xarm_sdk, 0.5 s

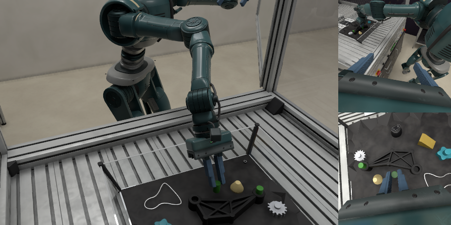R 538 -637 68, 37 -37 -85, -70 -71 0, 17. L 387 59 338, -29 -76 -58, -87 47 -18, 110. Camera 631 -1199 652, -31 77 -56, 93 38 0
right.set_servo_cartesian([537.7, -636.9, 67.6, -180.0, -31.7, -44.6])
right.set_gripper_position(129)
left.set_servo_cartesian([386.9, 59.1, 338.4, -163.1, -52.4, -132.0])
left.set_gripper_position(850)

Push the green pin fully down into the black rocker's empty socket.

right.set_servo_cartesian([483.6, -651.0, 88.8, -180.3, -46.7, -45.3])
right.set_gripper_position(0)
left.set_servo_cartesian([386.8, 59.1, 338.9, -163.1, -52.4, -132.1])
